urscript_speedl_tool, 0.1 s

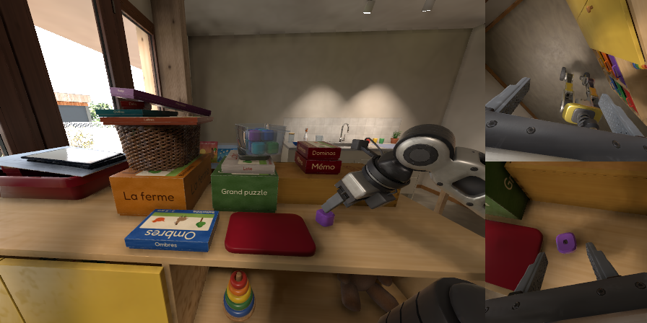R 242 217 365, -20 81 55, 94 0 35, 62. L -389 20 10, 0 100 0, 75 0 66, 110. Camera 294, 0 27 96, 100 0 0

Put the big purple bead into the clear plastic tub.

speedl(in_tool([-0.004, 0.002, 0.138, 0.00, 0.00, 0.00]), a=5) # right
rq_move(122) # right
speedl(in_tool([0.000, 0.000, 0.000, 0.00, 0.00, 0.00]), a=5) # left
rq_move(0) # left
